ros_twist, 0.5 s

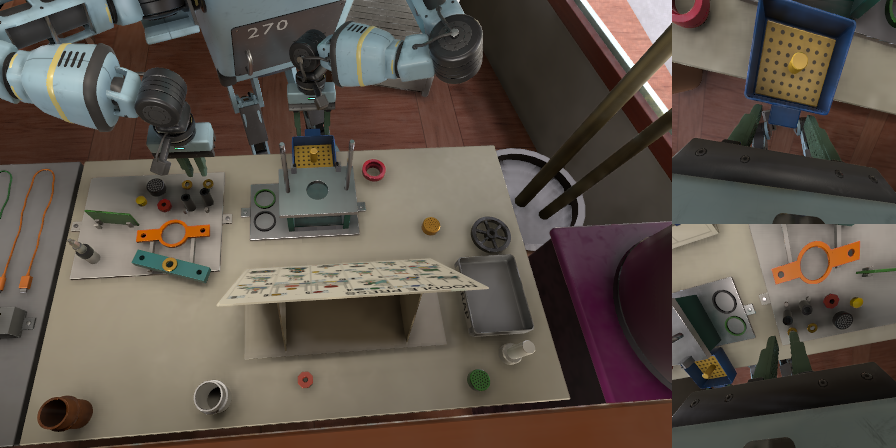R 330 -300 143, 0 0 -100, -34 -94 0, 17. L 242 -3 32, 24 -8 -97, -33 -94 0, 60. Base. Camera 871 -254 866, -39 21 -90, 41 91 4

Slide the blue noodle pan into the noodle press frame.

right_twist: {linear: {x: 0.000, y: 0.000, z: 0.000}, angular: {x: 0.00, y: 0.00, z: 0.00}}
right_gripper: {position: 0.017}
left_twist: {linear: {x: 0.000, y: 0.000, z: -0.025}, angular: {x: 0.00, y: 0.00, z: 0.00}}
left_gripper: {position: 0.060}
cmd_vel: {linear: {x: 0.000, y: 0.000}, angular: {z: 0.000}}
